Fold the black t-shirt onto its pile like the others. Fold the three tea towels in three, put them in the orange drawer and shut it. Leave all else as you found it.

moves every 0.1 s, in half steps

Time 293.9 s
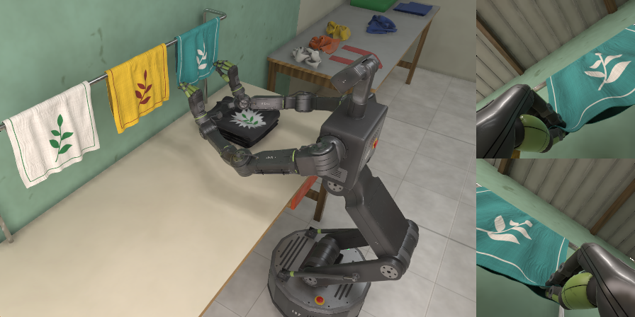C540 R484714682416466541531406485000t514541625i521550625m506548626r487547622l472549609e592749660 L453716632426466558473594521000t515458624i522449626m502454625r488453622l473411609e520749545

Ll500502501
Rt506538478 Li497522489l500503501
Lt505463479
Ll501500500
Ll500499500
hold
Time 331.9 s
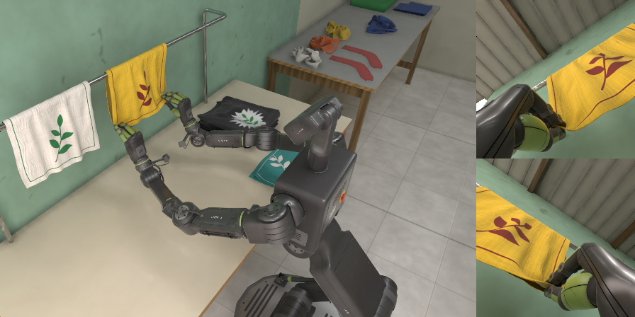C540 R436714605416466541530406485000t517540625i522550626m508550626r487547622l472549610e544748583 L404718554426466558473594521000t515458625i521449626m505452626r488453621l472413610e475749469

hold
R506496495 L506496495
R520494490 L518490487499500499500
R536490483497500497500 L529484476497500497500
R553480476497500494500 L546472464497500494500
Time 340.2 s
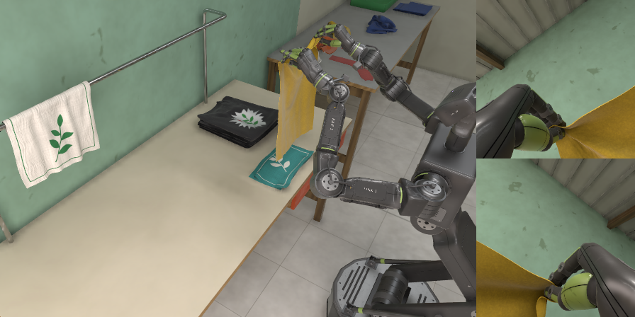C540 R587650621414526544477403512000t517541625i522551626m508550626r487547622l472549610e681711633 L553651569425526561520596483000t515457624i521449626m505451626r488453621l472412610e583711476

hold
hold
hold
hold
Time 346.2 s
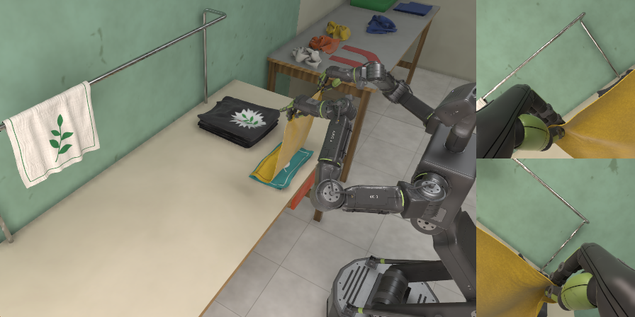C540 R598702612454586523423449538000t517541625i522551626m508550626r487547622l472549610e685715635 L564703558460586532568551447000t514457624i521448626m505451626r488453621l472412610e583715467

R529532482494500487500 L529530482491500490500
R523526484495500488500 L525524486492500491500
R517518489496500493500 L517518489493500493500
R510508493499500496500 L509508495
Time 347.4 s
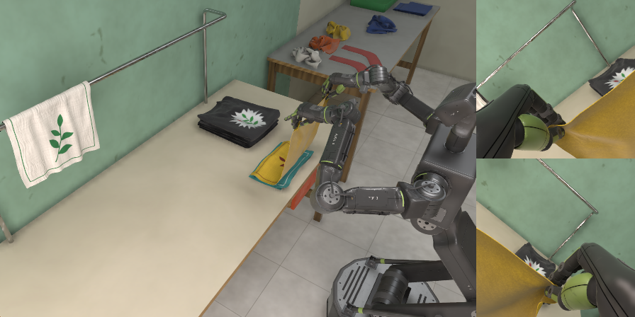C540 R602707609461590520419456539000t517541625i522552626m508550626r487547622l472549610e686717636 L569708555465590527571544445000t514456624i521448626m505451626r488453621l472412610e583716466

hold
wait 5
R494502505499500499500 L494502505499500499500
R485508511497500497500 L484508512497500497500
R477518516497500497500 L475518517497500497500
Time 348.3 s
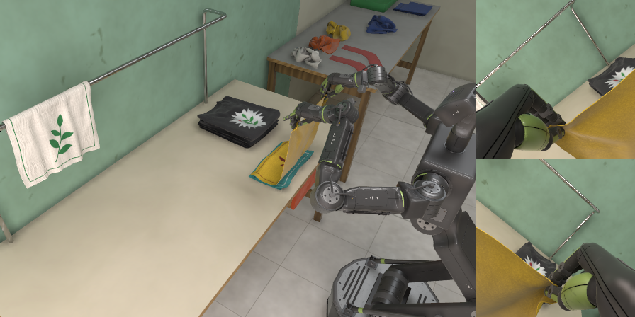C540 R601708610462590519419457540000t517541625i522552626m508550626r487547622l472549610e686717636 L567709556466590526571543444000t514456624i521448626m505451626r488453621l472412610e583717467

R471524518497500497500 L471526518499500496500e500508503
R468530518497500494500 L471530518499500496500
R471532516 L470530517497500497500
R472534517499500496500 L471532518496500496500
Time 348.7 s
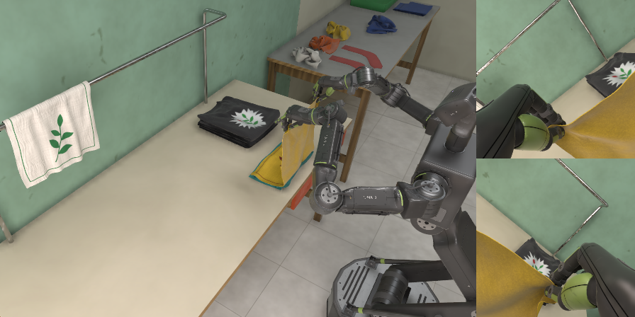C540 R594715614465592517417461540000t517541625i522552626m508550626r487547622l472549610e684721635 L560716561469592524573539444000t514456624i521448626m505451626r488453621l472412610e583719468

R472532520499500496500 L471532518497500497500
R472532520497500497500e494506497 L471532518497500497500
R472534517496500496500e494506497 L472534517496500496500
R472532517496500496500e488512492 L474532519496500496500
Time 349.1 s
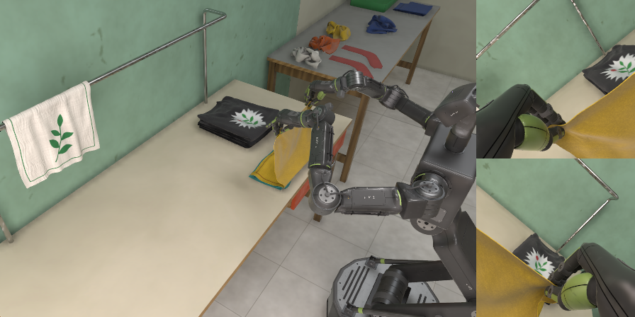C540 R587723618468594515416465541000t517541625i522552626m508550626r487547622l472549610e683723634 L553724565472594522574535442000t514456624i521448626m505451626r488453621l472412610e583722471

R472532517499500496500 L474530519497500497500
R474532519499500496500 L471532518497500497500
R472532517499500496500 L472534517497500497500
R472534517497500497500 L472532517499500496500
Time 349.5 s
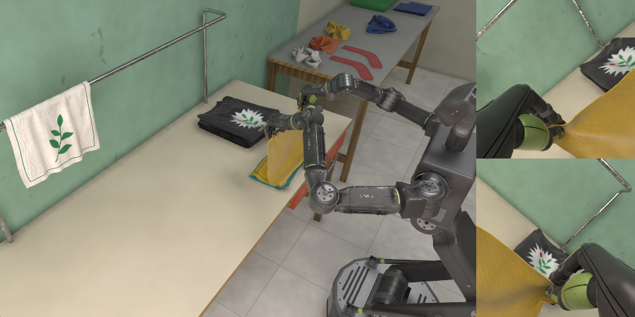C540 R580731622472595514415469542000t517541625i522552626m508550626r487547622l472549610e680726632 L547732569475595519575531441000t514456624i521448626m505451626r488453621l472412610e583725475

R472534517497500497500 L471532518499500496500
R472532517499500496500 L471532518497500497500
R472532517499500496500 L472532517497500497500
R472532517497500497500t504538479 L472532517497500497500
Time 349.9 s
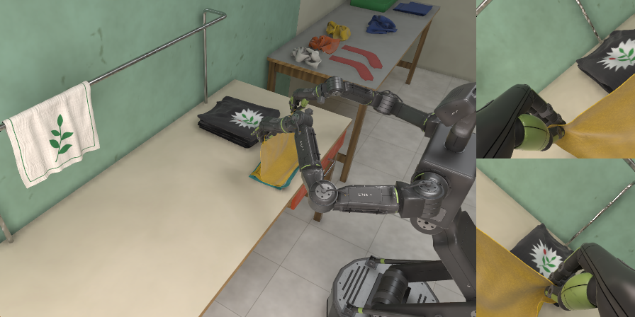C540 R574739627475596512414472542000t517541625i522552626m508550626r487547622l472549610e676728629 L540740573478596517576528441000t514456624i521448626m505451626r488453621l472412610e583727479

R472532517 L474534519497500497500
R472532520499500499500 L474532519
R474530519499500496500 L472530517499500499500
R480524513 L477524513
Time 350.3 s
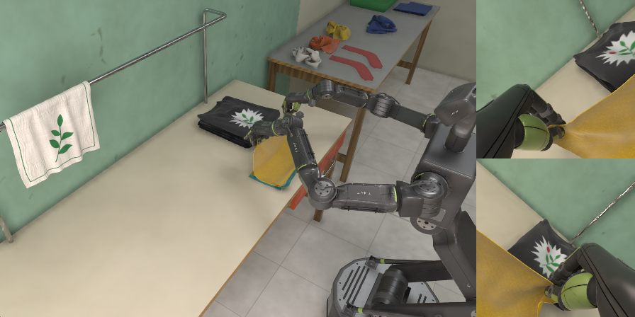C540 R567747631478597511413476542000t517541625i522552626m508550626r487547622l472549610e672730626 L534748577480597516576525440000t514456624i521448626m505451626r488453621l472412610e584729485

R485516508 L485516508499500499500
R494508503 L496506504
hold
hold
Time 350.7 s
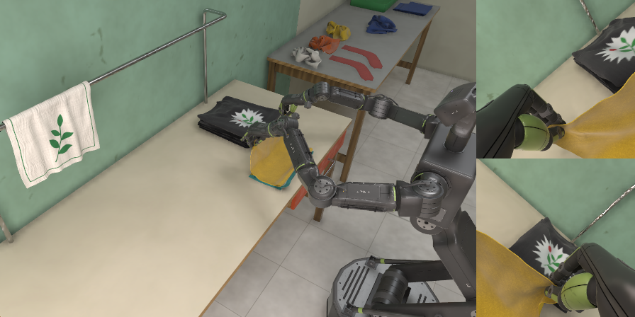C540 R565749632478597511413476542000t517541625i522552626m508550626r487547622l472549610e671730625 L532750579481597515576524440000t514456624i521448626m505451626r488453621l472412610e585730487

hold
hold
hold
R501498499
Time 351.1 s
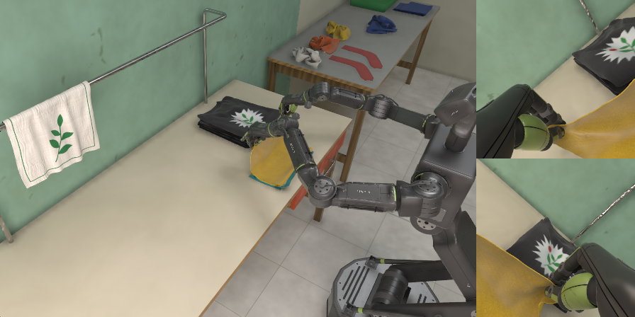C540 R565749632478597511413475542000t517541625i522552626m508550626r487547622l472549610e671731625 L532750579481597515576524440000t514456624i521448626m505451626r488453621l472412610e585730487

hold
R501498499
hold
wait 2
R510502493501500501500 L510502493503500503500
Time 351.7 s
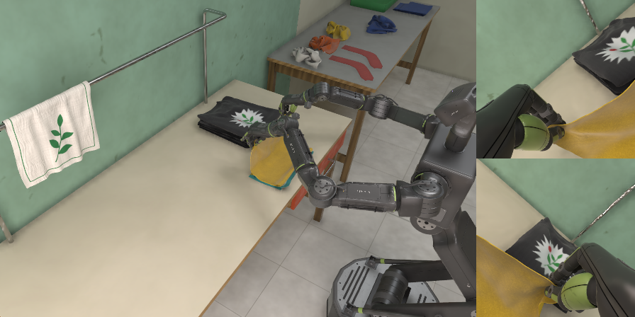C540 R565749632478597511413475542000t517541625i522552626m508550626r487547622l472549610e671731625 L532750579481597515576525440000t514456624i521448626m505451626r488453621l472412610e585730487

R519508488503500506500 L518508487504500504500
R528516483504500510500 L526516481505500509500e497518462
R534522477506500513500 L532522479508500512500
R535528476508500515500e542532519 L535530479511500512500
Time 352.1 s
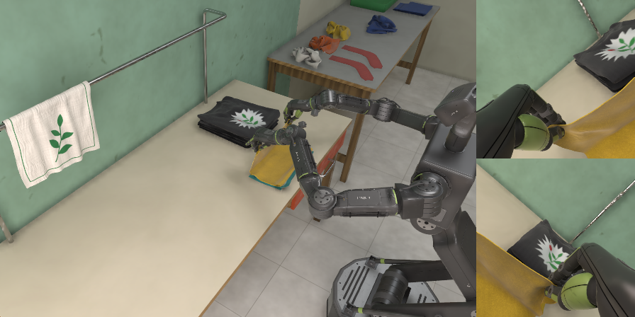C540 R571754628470594515415466541000t517541625i522552626m508550626r487547622l472549610e677736628 L537755575474594520574533442000t514456624i521448626m505451626r488453621l472412610e584734478

R533530480506500516500 L532532479511500512500
R532532482505500514500 L531532480509500513500
R529536482506500513500 L529534482509500513500
R529534482508500515500 L529534482509500513500
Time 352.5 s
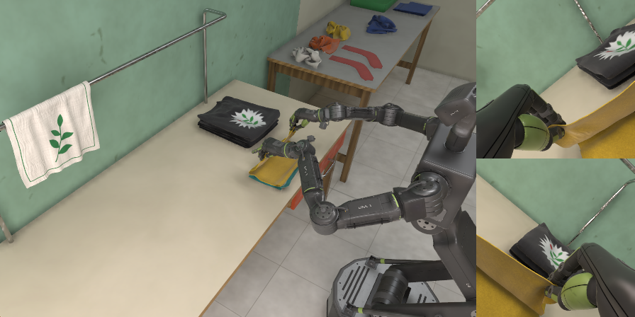C540 R577761624460589520420455539000t517541625i522552626m508550626r487547622l472549610e686744631 L543762571465589528570545445000t514456624i521449626m505451626r488453621l472412610e586742469

R530534483506500516500 L529534482512500513500
R529532482508500517500 L529534482512500513500
R531532480508500517500 L531534480511500515500
R531534480508500517500 L531534480512500516500
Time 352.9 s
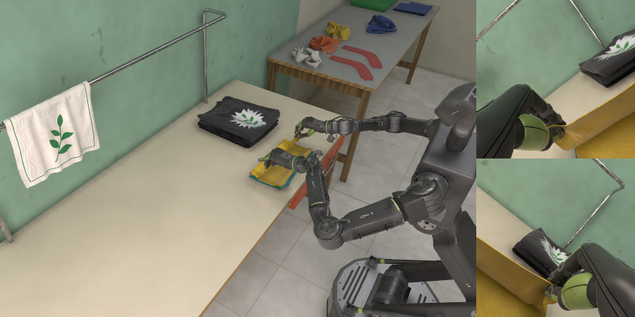C540 R583769620449582525426443536000t517541625i522551626m508550626r487547622l472549610e695754631 L549770567455582535565557449000t514457624i521449626m505451626r488453621l472412610e590752461

R530534483509500519500e539540492 L529534482513500518500
R529534482510500520500e537538490 L529534482513500518500
R532534482510500520500 L531534480513500518500
R533532480510500520500 L531532480515500519500e532538473
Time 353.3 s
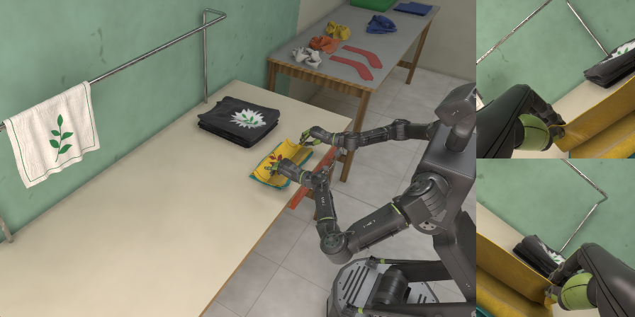C540 R589776617437571531436430531000t517541625i522551626m508550626r487547622l472549610e704762629 L555777563445571543556570456000t514457624i521449626m505451626r488453621l472412610e597761455

R533530480510500520500 L532530482515500519500
R526522484508500517500 L528524483511500515500
R519514488506500513500 L520516487508500512500
R510506493 L510506493
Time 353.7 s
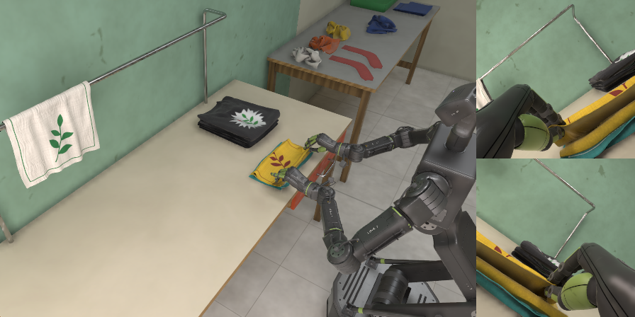C540 R594781614429562534444422527000t517541625i522551626m508550626r487547622l472549610e711770625 L560782560438562549549579462000t514457624i521449626m505451626r488453621l472412610e603768450

L504502499501500501500
hold
hold
hold
R503494500501500501500 L501494499501500501500
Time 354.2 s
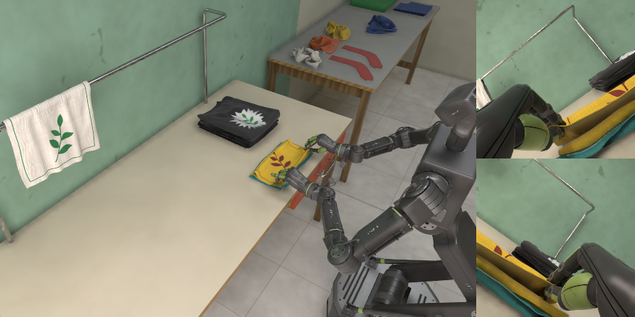C540 R594781614429562534444421527000t517541625i522551626m508550626r487547622l472549610e711770624 L560782560438562549549579462000t514457624i521449626m505451626r488453621l472412610e604769450

R504492502t503531483i497481491m497491494r500503500l500502500 L503492497t505471485i498518492m500508495r500497501l500502500
R507494502501500504500t500511494i499497497m497504498r500508500l498510501 L503492497501500501500t502492495i499502498m499495499r499490501l500509501
R507494502t499490499i499513500m497515499r499518501l499521501 L503494497t501513500i500487501m499486500r499483502l501515500
R504494502t499483500i499516500m499515500r500515500l500518500 L503494497501500501500t501519501i500484501m500482500r499485500l501512498
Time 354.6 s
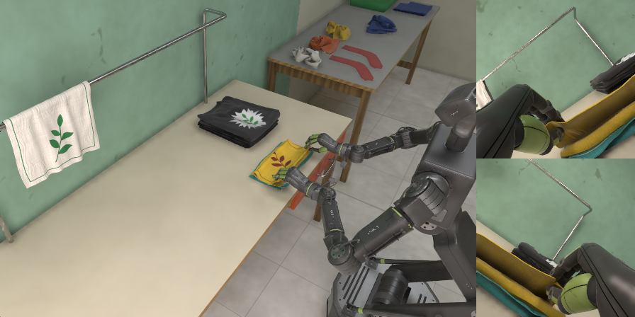C540 R595780614428560535446420526004t516539623i521557625m505558625r487559622l471564611e712770624 L561781560438561549548580463003t515461623i521443626m504443626r487441623l473426612e604769450

R504492502501500501500t499480501i499517499m499516500r501509499 L503492497503500503500t501521501i500481499m500483499r500491500
R506492500t499489501i500509500m500508501r501507500l502504499 L503492497t500511501i500491499m500491500r501496499l499500499
R506492500501500501500t500497500i500502499m500503500 L503494497501500501500t500503500i500498499m500497500r501495499l499500500
Ri500499500 Lt500499500m500501500
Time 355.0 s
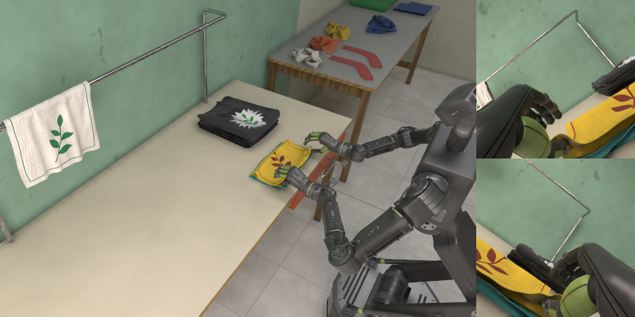C540 R595779615428559535447419526030t515524624i521569625m504569625r488568622l473571610e713770625 L561780560437559550547581464031t515476625i521431625m504431625r488433621l472428609e604769449

Rt500501500 Ll501501500
hold
hold
R511498501501500501500 L506496495
R520498501 L513496491500500503500
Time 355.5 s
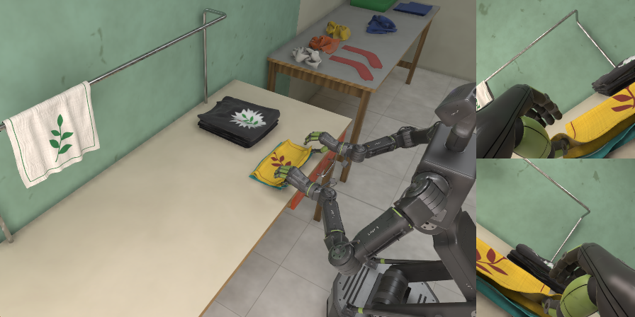C540 R596779615427559536447419525029t515525624i521569625m504568625r488569622l473571610e714770625 L561780559437559550547581464029t515475624i521432625m504432625r488432621l473429610e604769449

R531496499500500503500 L523496484
R538494495500500503500 L529494479503500503500
R539492489e528494507 L531492477e507498480
R535490485503502503500e521494505 L532490479501500501500e504496483
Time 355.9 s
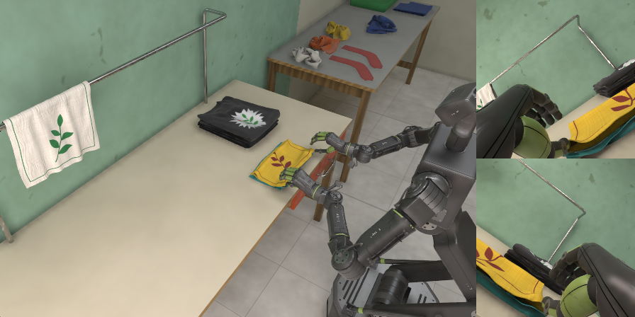C540 R603778614426558536448418525029t515525624i521569625m504568625r488569622l473571610e720769626 L567779555436557551545582465029t515475624i521432625m504432625r488432621l473429610e606769445

R529482484 L529482482501500501500e504496483
R523474487500500503500 L523474487503500503500e501494489
R512466489500500503500 L513466494
R502460493503500503500 L506460497501500501500
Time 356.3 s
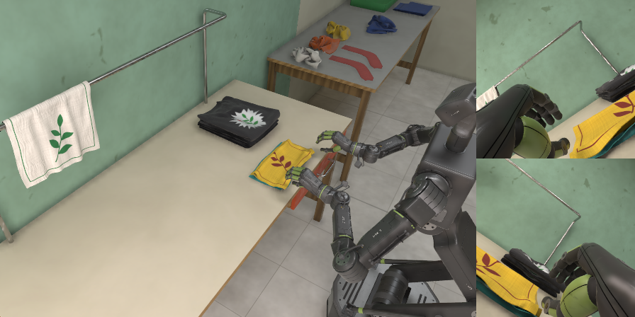C540 R608773611425556537450417525029t515525624i521569625m504568625r488569622l473571610e723768627 L571773552435555551544583466029t515475624i521432625m504432625r488432621l473429610e606767442

R496460493 L501460501501500501500
R495462491 L501462501
R496468490 L503468500
R499476493 L503476500
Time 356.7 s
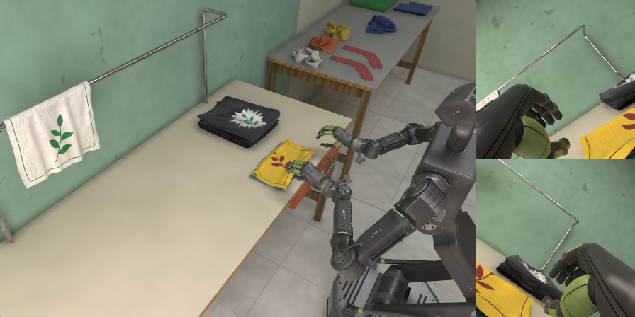C540 R607765609425555537451416524029t515525624i521569625m504568625r488569622l473571610e720767628 L572766553434555552543584466029t515475624i521432625m504432625r488432621l473429610e605766443

R500486497 L503488500
L503494500
hold
hold
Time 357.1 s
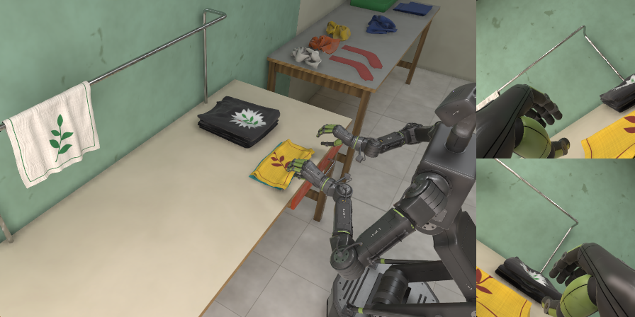C540 R607763609425555537451416524029t515525624i521569625m504568625r488569622l473571610e719767628 L572764553434555552543584466029t515475624i521432625m504432625r488432621l473429610e604765443

R490486504504500507500t500494500i500507500m500507500r500507500l500507500 L492486510505500506500t500506500i500494500m500494500r500493500l500494500
R476472509506500516500t500482500i500518500m500517500r500516500l500518499 L481470520509500513500t500518500i500482500m500483500r500483501l500482500
R463456515510500523500t500482500i500517500m500517500r500514500l500516500e473502497 L472456531516500521500t500518500i500482500m500483500r500483500l500485500
R452446522514500528500m500512500r500512499e465500497 L464446538520500525500m500488500r500488500e490506539
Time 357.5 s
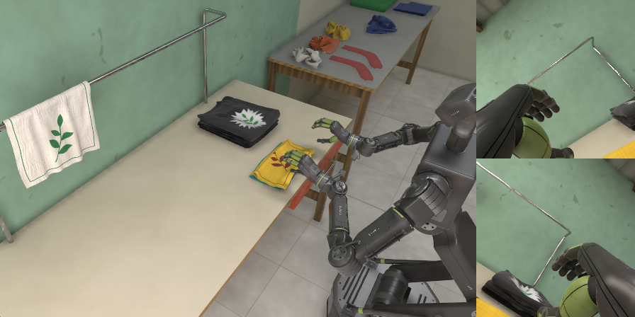C540 R600756612419542540462409518061t515509624i521585625m504584625r488583622l473588609e716767627 L566757558429542556533591474061t515491625i521415626m504416625r488415622l473413610e603767447

R449444522514500530500t500495500i500504500e461504493 L463444539521500526500m500495500l500496499e488504543
R452444522516500532500l500501500 L462444535521500526500
R456444524516500532500r500501500 L460444531520500528500r500499500
R461444525516500532500 L462446527521500529500
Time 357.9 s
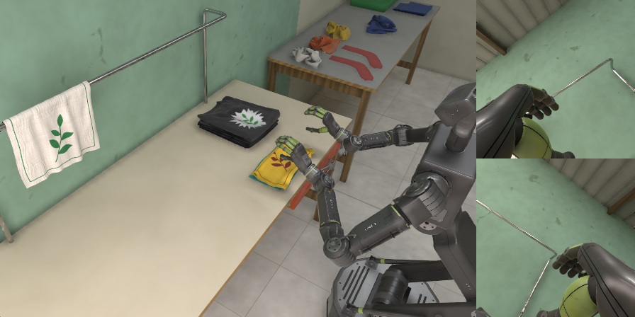C540 R589743617412517544485401507066t515506624i521587625m504587625r488588621l473589609e707768625 L557744566422517561513599489066t515494624i521413626m504413625r488412622l472410609e601768457

R461448525516500532500 L462446524523500528500
R461448525516500532500 L461448525521500526500
R462450524514500530500e448480496 L459448524521500526500
R462448524516500532500 L461450522523500528500
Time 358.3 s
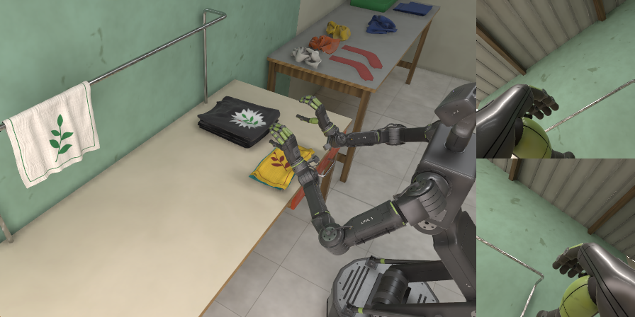C540 R580731623411491544508400496066t515506624i521587625m504587625r488588621l473589609e696766623 L548732572422491561493600506066t515494624i521413626m504413625r488412622l472410609e599767467

R465450524516500532500 L465452521521500526500
R467454520514500530500 L468452521521500526500
R475462514512500525500 L477460516517500522500
R483472511511500517500 L485472511512502516500
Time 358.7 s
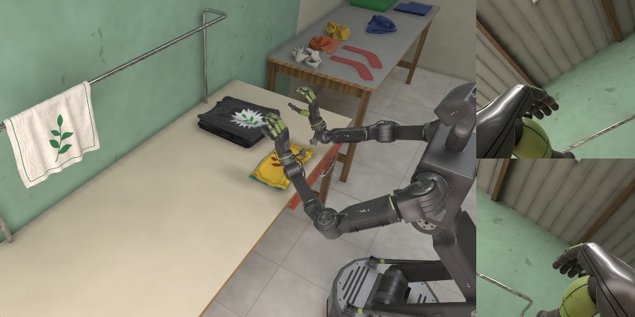C540 R573722627415468542528405486066t515506624i521587625m504587625r488588621l473589609e683761621 L541723577426468559475595520066t515494624i521413625m504413625r488412622l472410609e595761480

R493484504505500509500 L493484504
R500492500 L500492500501500501500
hold
hold
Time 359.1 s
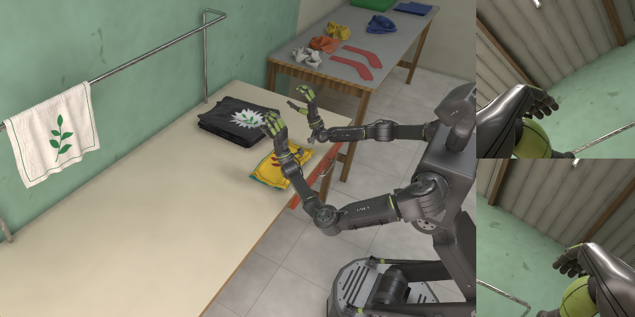C540 R572720628416466541531406485066t515506624i521587625m504587625r488588621l473589609e681759620 L541721577426466558473594521066t515494624i521413625m504413625r488412622l472410609e595760482

hold
hold
L499498499
R503498500
L501498499
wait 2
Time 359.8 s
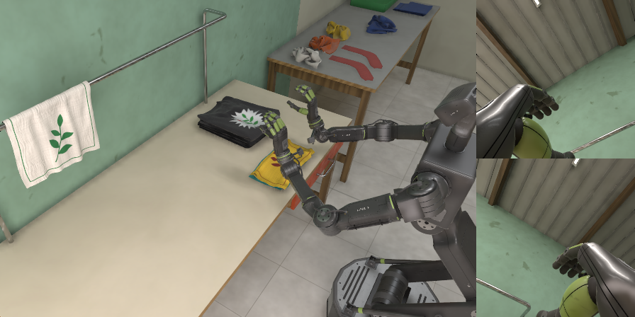C540 R572720628416466541530406485066t515506624i521587625m504587625r488588621l473589609e681759620 L540721577426466558473594521066t515494624i521413625m504413625r488412622l472410609e595760482

B501501500
B502505500
B504510500
B507515500
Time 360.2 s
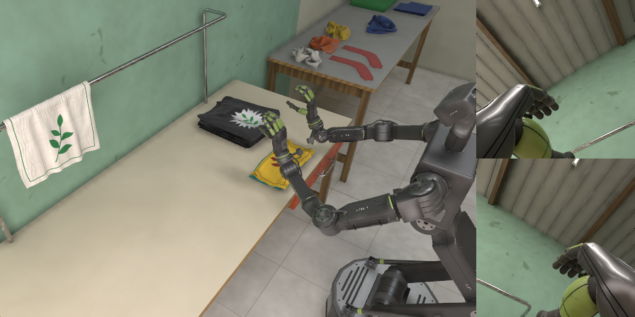C540 R571720627416466542531406485066t515506624i521587625m504587625r488588621l473589609e679759619 L539721576426466559473594521066t515494624i521413626m504413625r488412622l472410609e593760481

B510520500
B513526500
B515531500
B517535501
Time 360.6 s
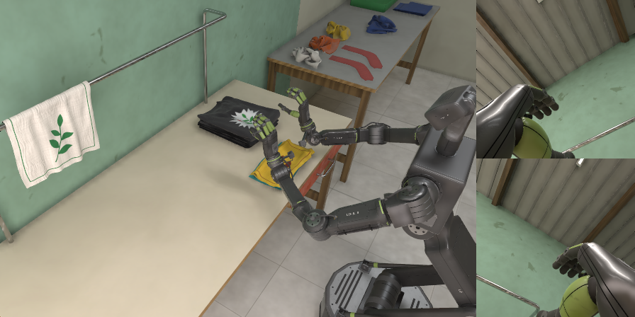C540 R560721621416466541530406485066t515506624i521587625m504587625r488588621l473589609e669759613 L528721570426466558473594521066t515494624i521413625m504413625r488412622l472410609e583760475

B519539501
B521543500
B522547500
B524550501
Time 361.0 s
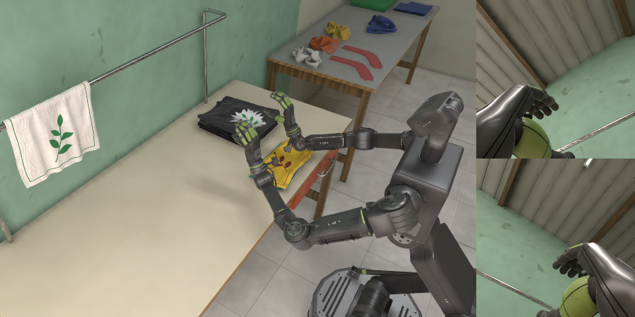C540 R543721609416466541530406485066t515506624i521587625m504587625r488588621l473589609e651759601 L510721558426466558473594521066t515494624i521413625m504413625r488412622l472410609e565760464

B526554501
B527557500
B528559500
B530562501
